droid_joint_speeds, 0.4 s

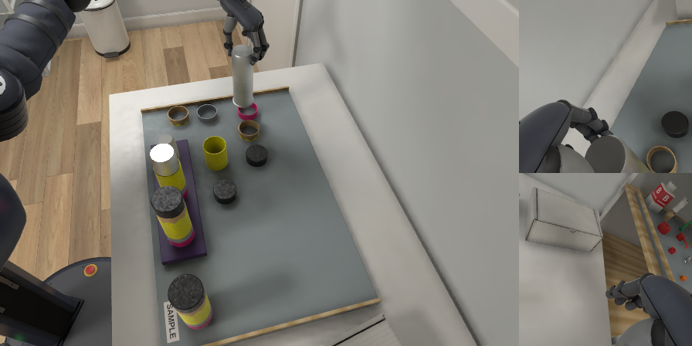R joints 90 57 -68 130 69 -95 68, 465 -197 253, 0 0 -100, 100 0 0, 96, tips 15 -12 123, 21 106 124, 4 106 125, -13 107 122, -28 104 102. L joints 65 99 -56 80 118 -72 -29, 418 602 233, -3 -16 -99, -98 20 0, 48, tips 15 -15 124, 24 -78 125, 6 -78 125, -10 -42 57, -21 -41 51. Torso joints 624. Base. Camera 604 -95 772, -11 56 -83, 98 22 2

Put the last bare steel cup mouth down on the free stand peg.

[0.00, 0.00, 0.00, 0.00, 0.00, 0.00, 0.00, 0.00, 0.000, 0.000, 0.000, 0.000, 0.000, 0.000, 0.000, 0.000, 0.000, 0.000, 0.000, 0.000, 0.000, 0.000, 0.000, 0.11, 0.41, -0.01, 0.73, 0.31, -0.10, -0.06, 0.66, 0.000, 0.000, 0.000, 0.000, 0.000, 0.000, 0.000, 0.000, 0.000, 0.000, 0.000, 0.000, 0.000, 0.000, 0.000, 0.000, 0.000, 0.000, 0.000]
